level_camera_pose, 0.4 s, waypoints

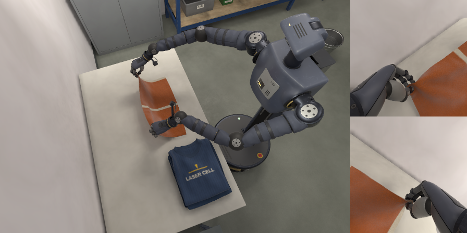R -300 1166 880, -19 97 -14, -92 -23 -33, 0, tips 13 47 121, 22 55 125, 3 56 124, -12 50 122, -28 52 109. L -157 1178 477, -25 97 4, 94 23 24, 1, tips 17 -43 123, 28 -58 125, 4 -60 126, -12 -51 122, -28 -54 109. Base. Camera 2113, -3 90 43, 100 4 0
R425792470481597486408477467000t500500500i500500500m500500500r500500500l500500500 L461795369475597504594523524001t500500500i500500500m500500500r500500500l500500500 B500500500

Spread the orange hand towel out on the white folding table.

R424792470482597486408478467000t507525485i497480490m501490496r500501500 L460795369476597505594522524000t503469483i492520491m500513494r500499500 B501500500
